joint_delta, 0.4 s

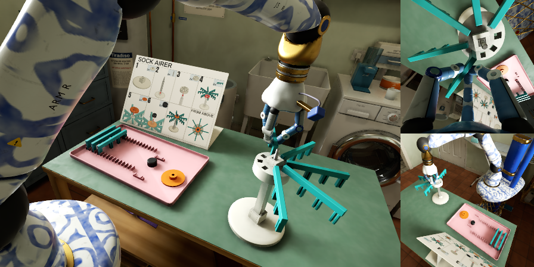R joints 22 30 13 75 -6 73 -136, 578 -117 233, 4 2 -100, -60 80 -1, 4, tips 0 -15 145, 5 5 145, -6 6 143. Torso joints 520. Camera 128 -316 514, 61 60 -53, 73 -68 8

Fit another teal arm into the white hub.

R499502500507500491501505t500519489i479485482m518488486
